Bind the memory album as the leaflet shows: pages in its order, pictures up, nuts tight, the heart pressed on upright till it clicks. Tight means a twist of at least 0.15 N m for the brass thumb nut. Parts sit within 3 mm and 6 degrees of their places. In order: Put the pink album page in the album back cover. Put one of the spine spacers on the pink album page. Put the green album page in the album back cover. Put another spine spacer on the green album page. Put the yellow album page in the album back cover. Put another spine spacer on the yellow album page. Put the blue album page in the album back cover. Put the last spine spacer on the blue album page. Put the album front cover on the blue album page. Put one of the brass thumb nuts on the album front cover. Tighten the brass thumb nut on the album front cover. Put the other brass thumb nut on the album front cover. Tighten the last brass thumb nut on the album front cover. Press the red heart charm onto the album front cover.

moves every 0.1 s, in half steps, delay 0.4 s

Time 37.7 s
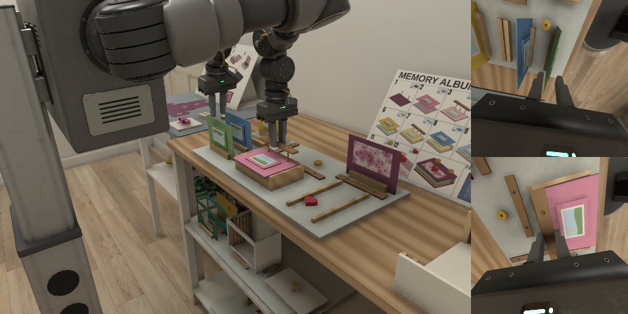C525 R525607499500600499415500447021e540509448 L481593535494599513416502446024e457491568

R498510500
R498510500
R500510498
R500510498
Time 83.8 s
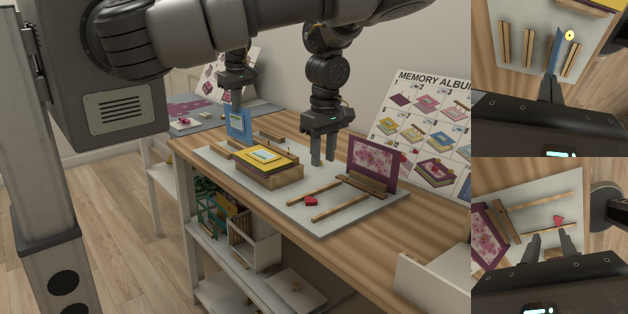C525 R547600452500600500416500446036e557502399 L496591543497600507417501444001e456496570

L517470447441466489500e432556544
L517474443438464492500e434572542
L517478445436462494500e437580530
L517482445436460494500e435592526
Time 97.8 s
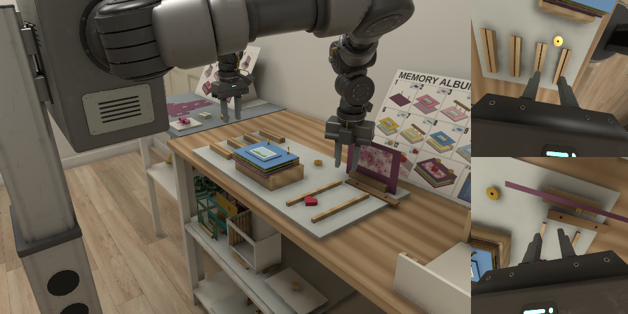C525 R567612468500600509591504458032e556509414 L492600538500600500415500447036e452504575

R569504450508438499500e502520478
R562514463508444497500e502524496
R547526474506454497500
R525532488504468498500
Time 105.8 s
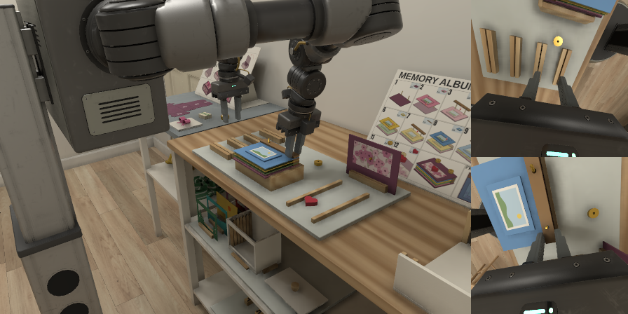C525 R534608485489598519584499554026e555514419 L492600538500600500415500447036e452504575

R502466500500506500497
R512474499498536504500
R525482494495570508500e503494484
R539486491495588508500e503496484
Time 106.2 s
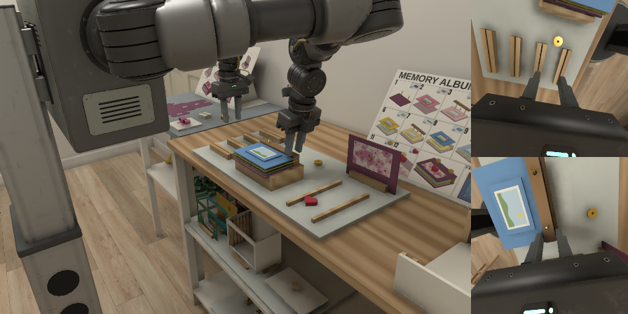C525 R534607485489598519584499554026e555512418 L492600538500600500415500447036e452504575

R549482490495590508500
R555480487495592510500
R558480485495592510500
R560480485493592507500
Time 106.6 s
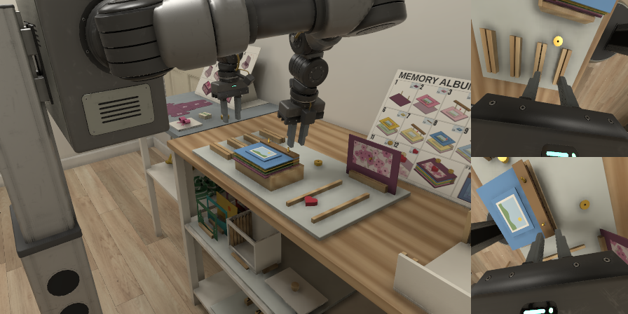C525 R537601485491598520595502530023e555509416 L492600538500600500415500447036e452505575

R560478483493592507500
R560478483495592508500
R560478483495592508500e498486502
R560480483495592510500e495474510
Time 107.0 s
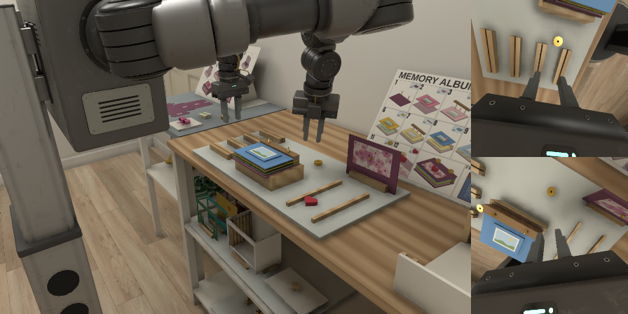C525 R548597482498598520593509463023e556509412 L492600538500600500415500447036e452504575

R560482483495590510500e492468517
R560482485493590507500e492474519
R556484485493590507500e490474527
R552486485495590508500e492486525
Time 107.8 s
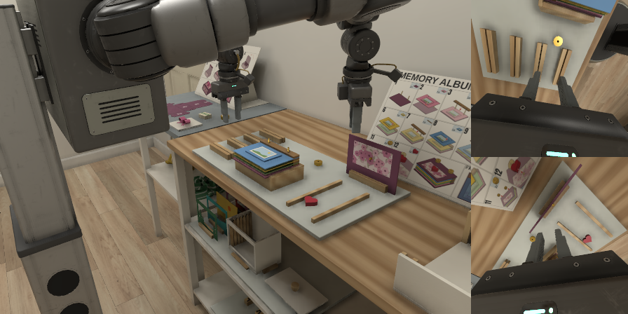C525 R574589476505600507481508402023e555502415 L492600538500600500415500447036e452504575

R508526499498534502500
R502518500498514500500
R500506498500504500500
hold
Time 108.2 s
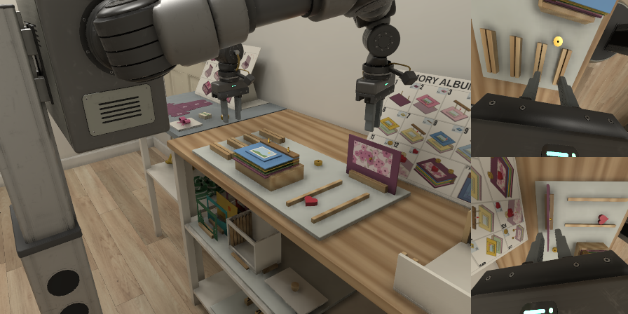C525 R583588473501600501425502434023e553501421 L492600538500600500415500447036e452504575

hold
R500512500
R500526500
R498532500
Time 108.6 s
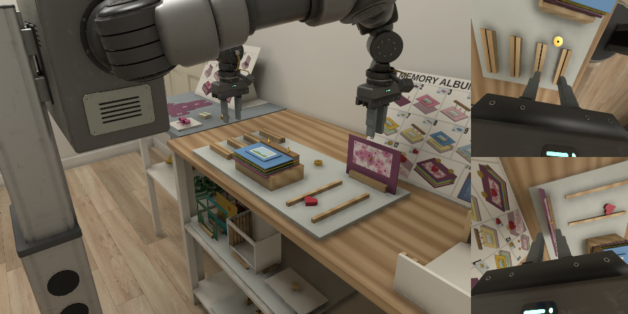C525 R584592473500600500416500446023e553504423 L492600538500600500415500447036e452504575

R500530500
R500524500
R498516500
R498510500
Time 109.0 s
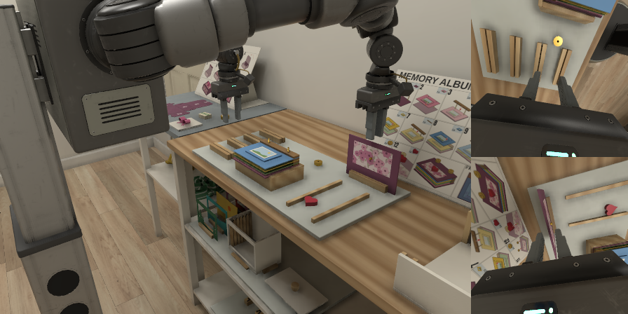C525 R584594472500600500416500446023e553506423 L492600538500600500415500447036e452504575

R500506500
hold
hold
R500500500500500500477
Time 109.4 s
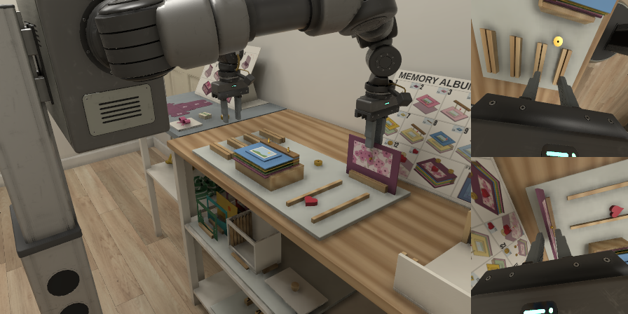C525 R584600472500600500416500446023e553509423 L492600538500600500415500447036e452504575

hold
hold
hold
hold
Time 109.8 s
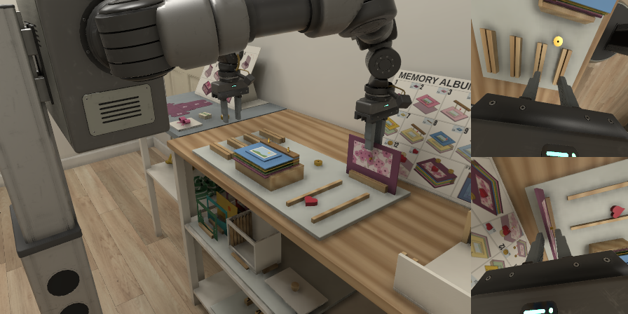C525 R584601472500600500416500446023e553510423 L492600538500600500415500447036e452504575

hold
R500484500
R498466500
R496450502506506503500
R492446503513512507500
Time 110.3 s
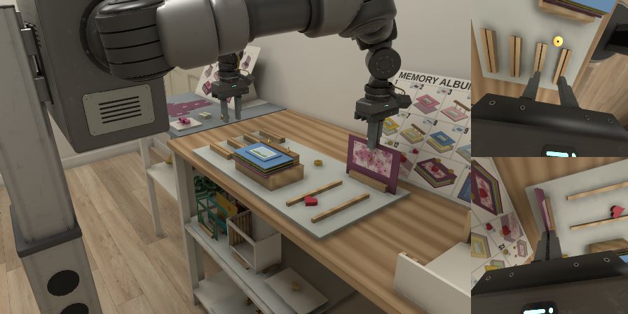C525 R584601472500600500416500446003e553510424 L492600538500600500415500447036e452504575

R477448508529526517500
R461454513542538526500
R450462516549546531500
R442470519551548533500e515550361
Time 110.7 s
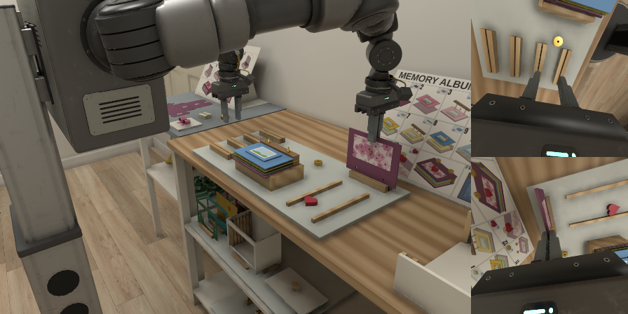C525 R584595473499600502415500448003e553506422 L492600538500600500415500447036e452504575

R434476520551548533500
R428480522551548535500 L498500502
R426484521551548535500
R426488519553548537500
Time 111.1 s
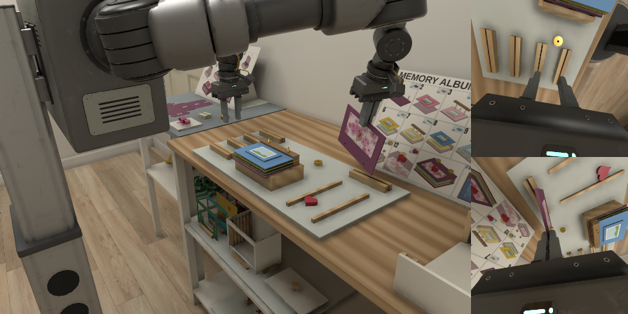C525 R576585475488595530404497471003e558508400 L492600538500600500415500447036e452505575

R424492517551550539500
R422496517551550539500e460586426
R424498517549550537500
R424504515547550536500
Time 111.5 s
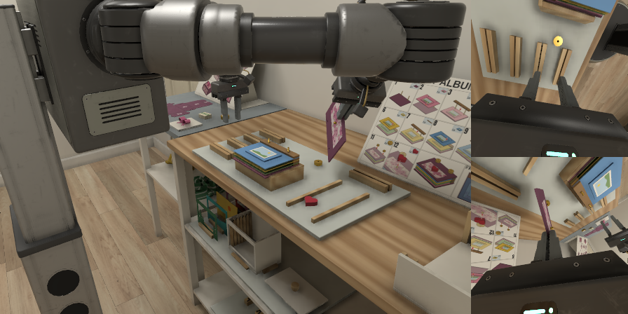C525 R562581480485573566402478502003e557523374 L492600538500600500415500447036e452504576

R431506512541546534500
R437508508537542531500
R441512507534540529500
R445514505532540527500
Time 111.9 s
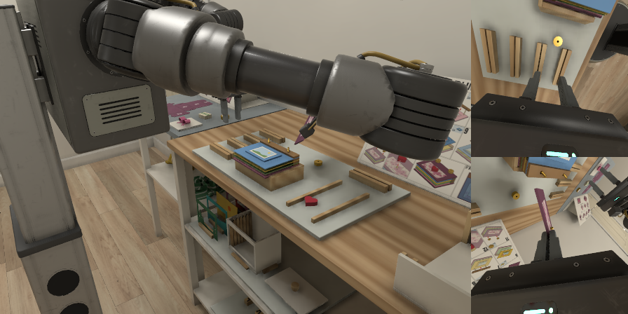C525 R546579483498542591417449522003e549541358 L492600538500600500415500447036e452505576

R445518505532542527500
R441524505532546529500
R435530504533550531500e306658577
R432536502537554531500e281632587
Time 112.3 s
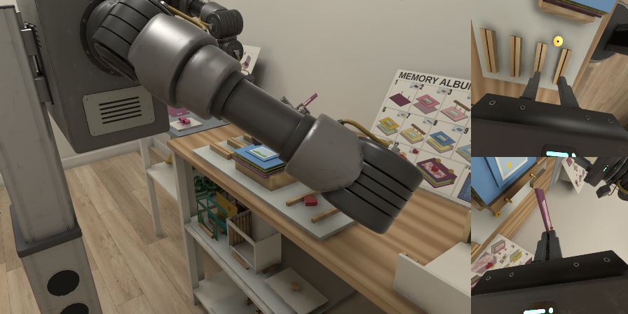C525 R533581485521519596440425528003e538566357 L492600538500600500415500447036e452505576

R436542500535556531500e283594587
R442546499532554529500e302556585
R452548498530548525500e329526573
R460550498526542522500e348508559
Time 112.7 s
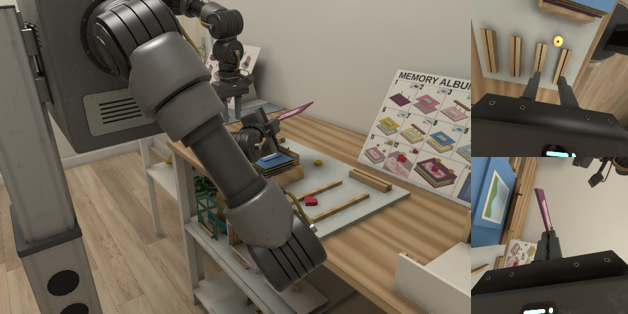C525 R521585486548504588466409523003e508598369 L492600538500600500415500447036e452504576

R474546498515526513500e403500533
R488538499505510507500
R496524500502502502500
hold
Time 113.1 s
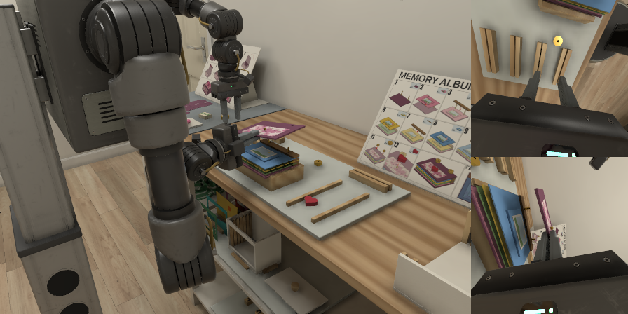C525 R509594486577498564493400506003e467611385 L492600538500600500415500447036e452504575

hold
hold
R500498500
hold
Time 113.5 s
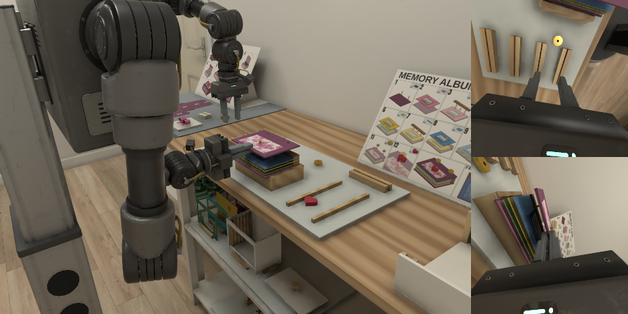C525 R506602486584499554500400500003e454611389 L492600538500600500415500447036e452505576

R502500500
R502504500
R500506500500500498500
R500506500
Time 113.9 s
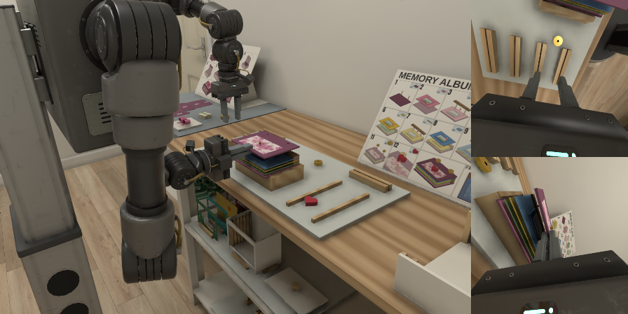C525 R506602486584500554500400500003e454611389 L492600538500600500415500447036e452504576

R500508500
R500510500
R500510500
R500510500500500502500
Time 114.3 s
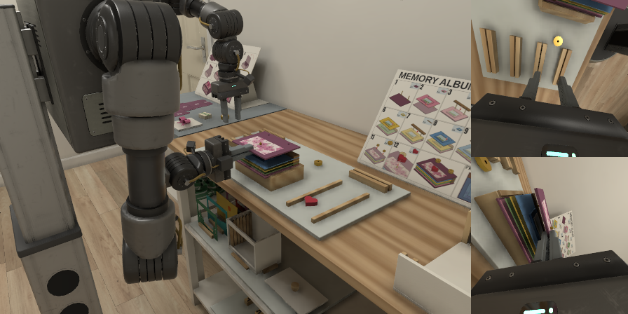C525 R506603486584499554499400500003e454611389 L492600538500600500415500447036e452504576

R500506500497500506500
R500498500500500500500
R500494500
hold
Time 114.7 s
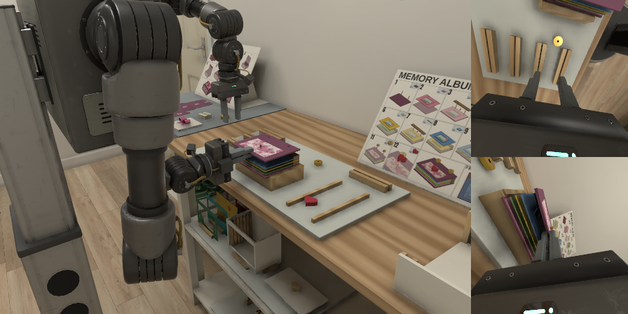C525 R506605486584499554499400500003e454611389 L492600538500600500415500447036e452504576

hold
hold
hold
R500494500
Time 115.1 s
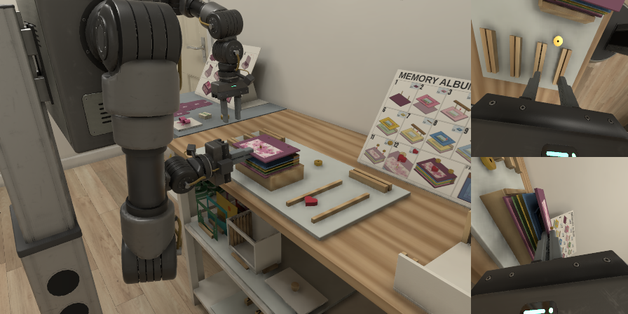C525 R506605486584499554499400500003e454611389 L492600538500600500415500447036e452505576

R500488500
R500484500
R500486500
R500492500
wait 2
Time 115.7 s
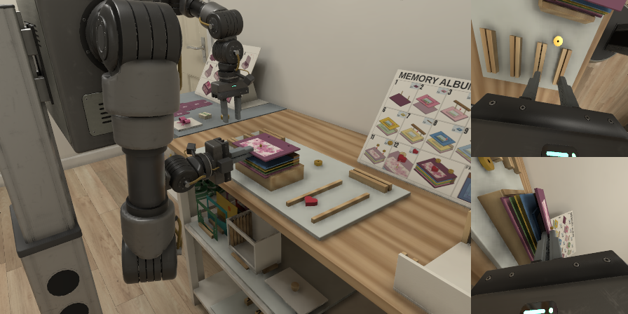C525 R506604486584499554499400500003e454611389 L492600538500600500415500447036e452504576

hold
R498502500
R498506498500502500500
R498508498
R500508500
R500508500
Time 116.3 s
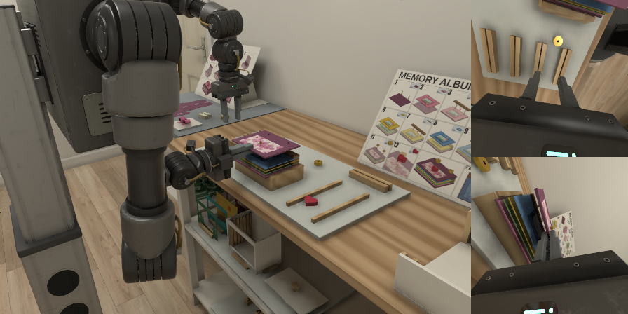C525 R506602486584499554499400500003e454611389 L492600538500600500415500447036e452504576

R500508500
R500510500500500502500
R500508500498500502500
R500504500495500506500
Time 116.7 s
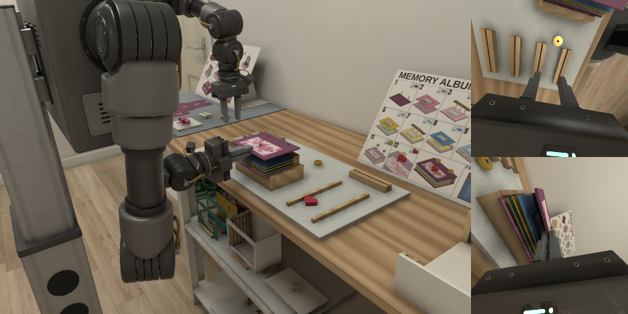C525 R506604486585499553499400500003e453611389 L492600538500600500415500447036e452504576

R498502500495500508500
R498500500497500506500
hold
hold
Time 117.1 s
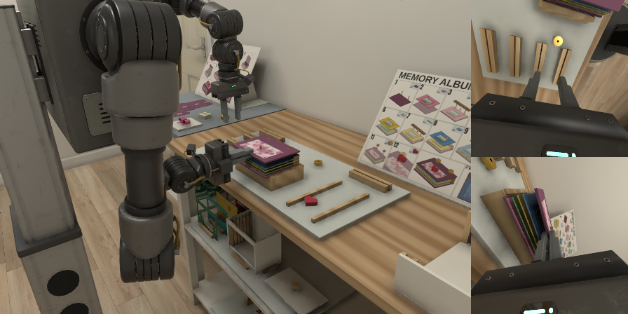C525 R506605486585500553500400500003e453611389 L492600538500600500415500447036e452504576

hold
R500500500500500500510
R500500500500500500506
hold
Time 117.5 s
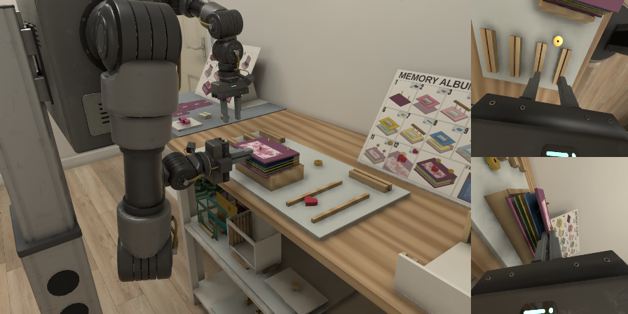C525 R506606486585505553504400503003e452611390 L492600538500600500415500447036e452504576

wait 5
R496500498
R491500493
R483500488
R477500486
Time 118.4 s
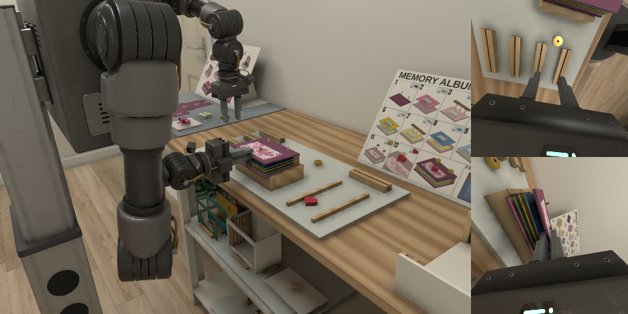C525 R506606486585505553504400503008e452611390 L492600538500600500415500447036e452504576

R477494486e469494483
R479482486e463492485
R487470487492490495528
R499464488479474488500
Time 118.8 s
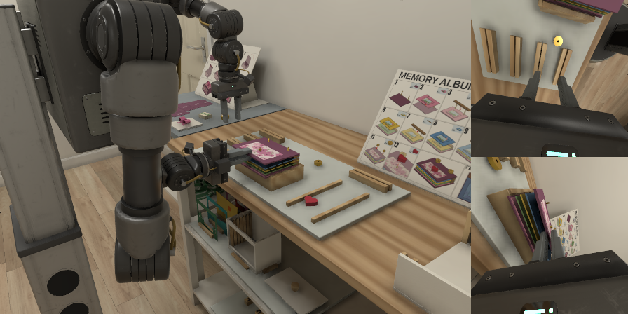C525 R504606485585505553504400503008e451611388 L492600538500600500415500447036e452504576

R517466486468458479500
R532474481458448472500
R540482478453442470500
R544490478453438470500
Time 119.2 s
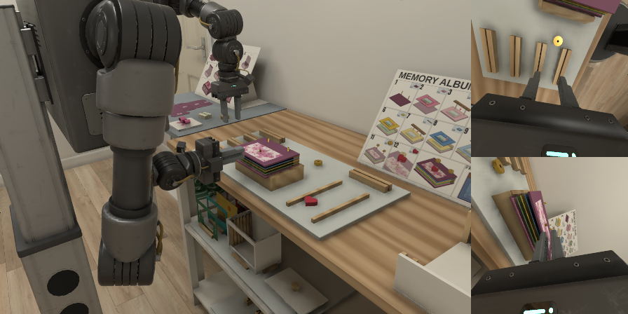C525 R500602482583505555503400505009e446610384 L492600538500600500415500447036e452504575

R546494478454440472500
R546498476454444472500
R542502476458450474500
R538504477464456479500
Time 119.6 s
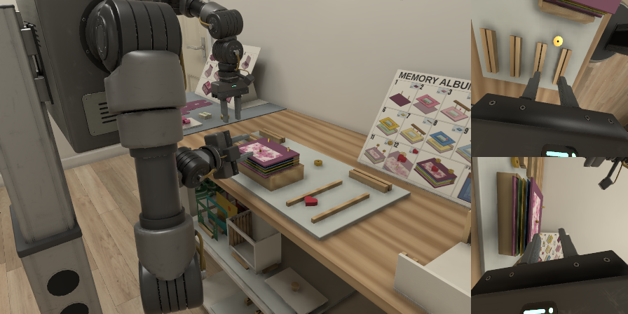C525 R505596478560512579478407531036e472608366 L492600538500600500415500447036e452504576

R534504479468460481500
R532506481469464483500
R534506479467462483500
R536506479465460483500
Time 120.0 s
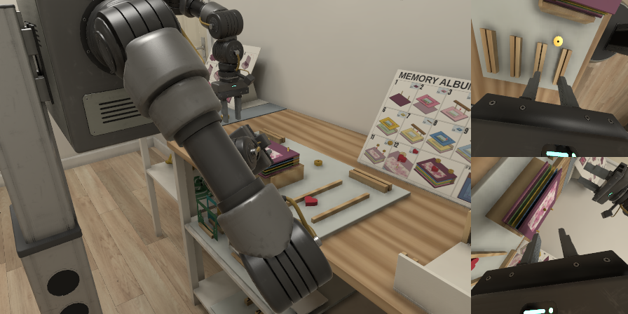C525 R514596474529530591445428542036e516585350 L492600538500600500415500447036e452504576

R538506475464456481500
R541506474460452478500e553412535
R545508470454448476500e554416551 L503506490500500500504
R549506470452444474500 L510518475
